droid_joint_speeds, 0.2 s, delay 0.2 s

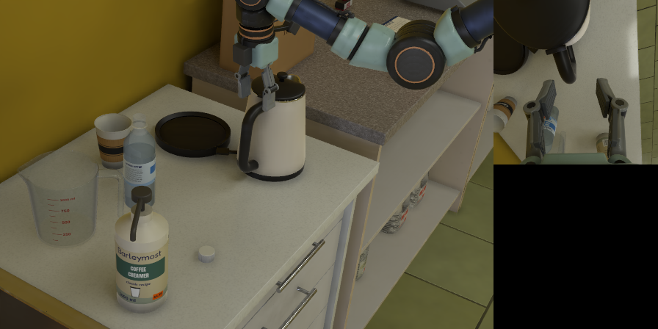R joints -14 39 72 -6 -113 -65, 524 109 217, -3 -11 -99, -97 23 0, 54. Torso joints 537. Base. Camera -119 1264 925, 41 -73 -55, -84 -53 7

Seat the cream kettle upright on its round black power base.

[0.04, 0.03, -0.04, -0.01, 0.02, -0.25, 0.44, 0.000, 0.000, 0.000, 0.00]
